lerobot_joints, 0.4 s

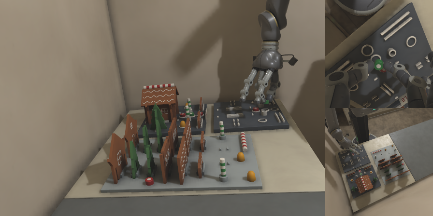R joints 57 37 4 123 17 27 -126, 363 -305 69, 15 15 -98, 71 68 21, 17, tips 0 -22 176, 30 105 170, 0 19 178, -30 105 170. Torso joints 884. Base. Camera 650 856 446, 9 -95 -30, -99 -5 -13
{"j1.pos": 56.6, "j2.pos": 36.9, "j3.pos": 4.4, "j4.pos": 123.4, "j5.pos": 16.9, "j6.pos": 26.9, "j7.pos": -125.7, "grip.pos": 11, "thumb_x.pos": 0.0, "thumb_y.pos": -21.8, "thumb_z.pos": 175.8, "index_x.pos": 30.3, "index_y.pos": 105.3, "index_z.pos": 170.4, "middle_x.pos": 0.0, "middle_y.pos": 18.9, "middle_z.pos": 178.1, "ring_x.pos": -30.3, "ring_y.pos": 105.3, "ring_z.pos": 170.4, "t1.pos": 884.3, "forward.pos": 0.0, "left.pos": 0.0, "turn_left.pos": 0.0}

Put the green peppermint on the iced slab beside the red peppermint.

{"j1.pos": 57.6, "j2.pos": 39.8, "j3.pos": 4.6, "j4.pos": 122.3, "j5.pos": 19.0, "j6.pos": 25.2, "j7.pos": -127.9, "grip.pos": 2, "thumb_x.pos": 0.0, "thumb_y.pos": -17.8, "thumb_z.pos": 174.2, "index_x.pos": 30.3, "index_y.pos": 105.4, "index_z.pos": 170.3, "middle_x.pos": 0.0, "middle_y.pos": 13.1, "middle_z.pos": 176.6, "ring_x.pos": -30.3, "ring_y.pos": 105.4, "ring_z.pos": 170.3, "t1.pos": 884.3, "forward.pos": -0.1, "left.pos": 0.0, "turn_left.pos": 0.0}
